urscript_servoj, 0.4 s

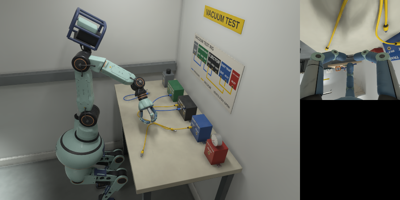R joints 13 -18 125 -49 47 43, 349 -223 99, 21 -65 -73, 86 -23 46, 21, tips 0 -18 133, 16 9 133, -16 10 132. Torso joints 58. Base. Camera 75 -1175 911, 22 81 -55, 97 -25 2
servoj([0.2290, -0.3181, 2.1896, -0.8608, 0.8139, 0.7490])
rq_move(218)
set_thumb([0.000, -0.018, 0.133])
set_index([0.016, 0.009, 0.133])
set_middle([-0.016, 0.010, 0.132])
set_torso([0.058])
set_base([0.000, 0.000, 0.0000])

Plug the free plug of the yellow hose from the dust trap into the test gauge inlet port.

servoj([0.3359, -0.2788, 2.1660, -0.8182, 0.8646, 1.5142])
set_thumb([0.000, -0.019, 0.132])
set_index([0.017, 0.010, 0.132])
set_middle([-0.016, 0.009, 0.132])
